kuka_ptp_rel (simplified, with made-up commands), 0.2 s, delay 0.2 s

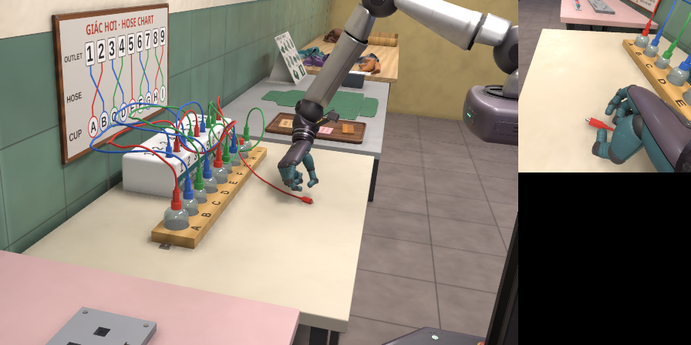R joints 11 75 2 79 -122 -53 74, 519 73 29, -39 25 -89, 54 84 0, 14, tips 18 27 107, 17 68 108, 6 44 74, -10 40 67, -21 39 59. Torso joints 791. Base. Camera 368 1385 566, 19 -92 -35, -97 -23 6

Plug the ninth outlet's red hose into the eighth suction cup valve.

PTP_REL {A1 -0.12, A2 1.51, A3 -0.10, A4 -1.29, A5 0.27, A6 0.06, A7 -0.31}
